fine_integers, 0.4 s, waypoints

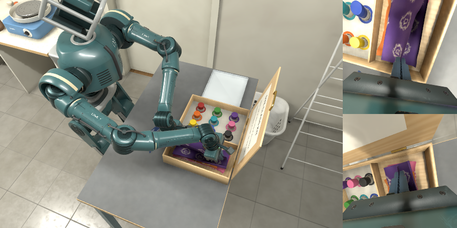R 665 -96 78, 33 17 -93, 1 -98 -17, 2. L 467 -98 80, 21 18 -96, 0 -98 -18, 2. Base. Camera 722 -656 1091, -27 55 -79, 92 39 -5
66532,-9650,7828,-29276,348,-4909,174,46729,-9844,7953,-29463,253,-3076,172,0,0,0

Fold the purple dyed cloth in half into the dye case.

66544,-11684,5698,-28807,461,-4881,21,46780,-11687,5698,-29005,302,-3020,0,-8,-5,0
